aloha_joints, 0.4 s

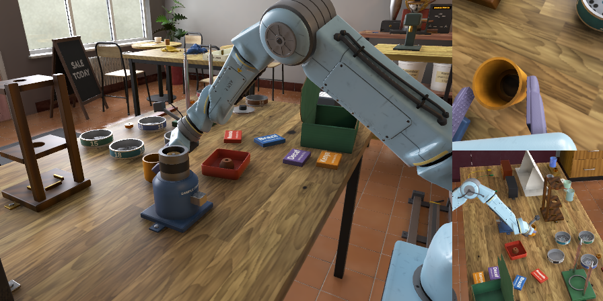R joints -7 48 -27 90 78 57 52, 738 -17 52, 61 44 -66, 58 -81 -1, 72. Torso joints 410. Camera 181 581 401, 48 -79 -39, -86 -51 -1
[-0.116, 0.838, -0.475, 1.572, 1.364, 0.996, 0.902, 1.00, 0.410]

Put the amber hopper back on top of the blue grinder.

[-0.128, 0.882, -0.463, 1.542, 1.406, 0.972, 0.900, 0.89, 0.410]
